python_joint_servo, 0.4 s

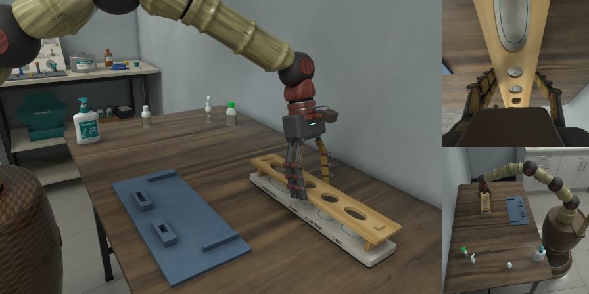R joints 22 49 5 65 -24 55 -99, 740 -379 72, 0 -36 -93, 100 1 0, 87. Torso joints 84. Base. Camera 201 -801 465, 49 76 -41, 84 -53 2
arm.servo_j([0.376, 0.852, 0.093, 1.131, -0.423, 0.960, -1.727])
arm.gripper.move(0.087)
torso.move(0.084)
base.move(0.000, 0.000, 0.000)

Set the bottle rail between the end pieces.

arm.servo_j([0.375, 0.857, 0.096, 1.131, -0.426, 0.953, -1.724])
arm.gripper.move(0.079)
